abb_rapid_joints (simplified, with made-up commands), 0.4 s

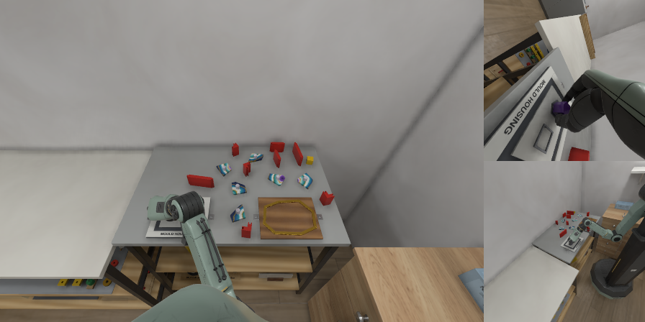R joints -83 11 117 20 -84 -66, 83 560 38, 29 42 -86, -81 58 1, 15, tips 19 34 149, 20 81 150, 8 54 75, -14 52 67. Torso joints 595. Base. Head 56 45. Camera 76 68 728, 40 59 -71, 83 -56 0
MoveAbsJ [-83.5,10.8,116.6,19.6,-83.8,-65.8], v10, fine, tool0;
g_MoveTo 15.0;
Set_thumb [19.1,33.5,148.6];
Set_index [20.1,81.1,150.2];
Set_middle [8.2,54.1,75.5];
Set_ring [-14.2,52.1,67.4];
Set_torso [595.3];
Set_base [0.0,0.0,0.0];
Set_head [55.9,45.0];

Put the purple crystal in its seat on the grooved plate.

MoveAbsJ [-82.9,13.5,119.6,19.4,-89.2,-63.4], v100, fine, tool0;
g_MoveTo 25.2;
Set_thumb [19.1,26.1,148.6];
Set_index [19.0,88.0,149.8];
Set_middle [8.2,53.1,82.0];
Set_ring [-14.2,50.6,73.0];
